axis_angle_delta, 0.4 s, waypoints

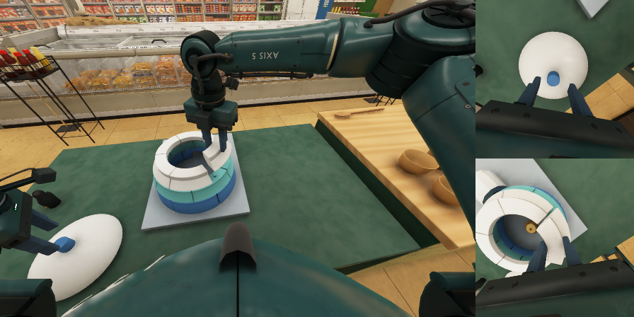R 433 59 202, 0 -1 -100, -34 -94 0, 32. L 230 416 111, 0 -1 -100, -76 -65 0, 54. Base. Head 0 46. Camera 109 1 482, 70 0 -72, 0 -100 0

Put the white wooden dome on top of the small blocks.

right position: 0.0 0.4 -0.2; rotation: 0.79 -0.03 -0.61 0.7; gripper: 0.0
left position: -0.3 0.3 -0.1; rotation: 0.15 0.82 -0.56 0.4
base: 0.0 0.0 0.0
